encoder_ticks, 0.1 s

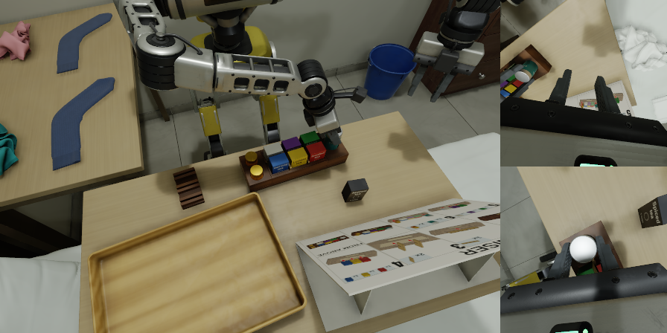R joints 96 -8 -105 78 -83 51 4, 401 202 871, 6 42 -91, 99 -15 0, 39. L joints 111 80 -99 104 -81 91 -14, 412 391 976, 14 -11 -98, 62 78 0, 39. Torso joints 349. Base. Camera 805 -78 1471, -51 7 -86, 21 98 -5
3137,1958,855,2940,1106,2627,2091,39,3311,2958,925,3233,1124,3082,1891,39,349,0,0,2048

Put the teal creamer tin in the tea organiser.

3131,1952,830,2936,1106,2602,2092,29,3309,2959,924,3234,1123,3080,1891,39,351,0,0,2048
